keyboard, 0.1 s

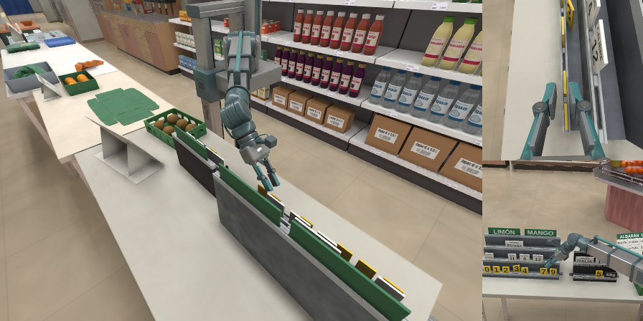R 73 481 469, 43 76 -49, -75 0 -66, 17. Camera 594, -2 64 77, 100 3 0

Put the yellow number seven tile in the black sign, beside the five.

> d2 s2
